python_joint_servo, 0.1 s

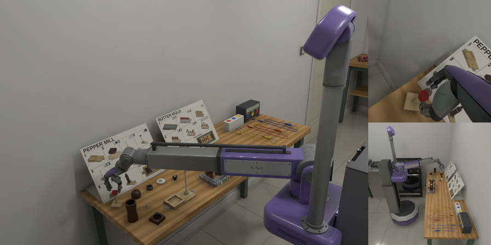R joints -28 87 289 -10 -52 16, 833 405 963, 0 0 -100, 97 26 0, 42, tips 15 19 122, 23 77 123, 6 76 123, -8 31 78, -18 32 71. Torso joints 699. Base. Camera -326 1083 1865, 64 -66 -40, -73 -68 -5
arm.servo_j([-0.489, 1.527, 0.289, -0.175, -0.903, 0.288])
arm.gripper.move(0.042)
arm.move_thumb(0.015, 0.019, 0.122)
arm.move_index(0.023, 0.077, 0.123)
arm.move_middle(0.006, 0.076, 0.123)
arm.move_ring(-0.008, 0.031, 0.078)
arm.move_little(-0.018, 0.032, 0.071)
torso.move(0.699)
base.move(0.000, 0.000, 0.000)

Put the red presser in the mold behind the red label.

arm.servo_j([-0.486, 1.510, 0.289, -0.166, -0.884, 0.274])
arm.move_middle(0.006, 0.077, 0.123)
arm.move_ring(-0.008, 0.031, 0.077)
